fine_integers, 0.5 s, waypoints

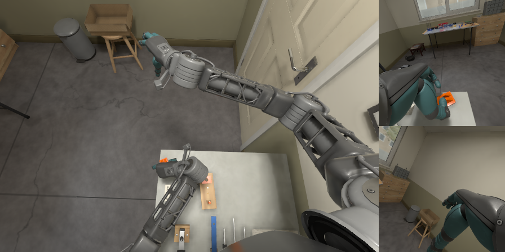R 661 -130 363, 53 17 -83, 84 -1 54, 96, tips 15 -12 123, 21 106 124, 4 106 125, -13 107 122. L 376 0 51, 38 -8 -92, -22 -98 0, 15, tips 17 -26 106, 17 -68 107, 6 -44 73, -10 -40 65. Base. Camera 208 -28 844, 31 -18 -93, -50 -87 0
66083,-12951,36279,19160,19956,7370,9600,1495,-1203,12307,2111,10565,12424,396,10633,12532,-1254,10668,12163,37569,33,5133,30211,-3327,6155,1516,1683,-2574,10596,1715,-6807,10731,623,-4375,7330,-978,-4004,6547,0,0,0

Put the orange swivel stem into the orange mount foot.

66092,-12944,36263,19163,19952,7367,9600,1492,-1200,12307,2112,10562,12425,393,10631,12533,-1256,10666,12164,33715,-2966,7431,29294,-8654,4729,1605,1682,-2538,10673,1724,-6784,10784,624,-4352,7403,-978,-4030,6620,2,0,-4
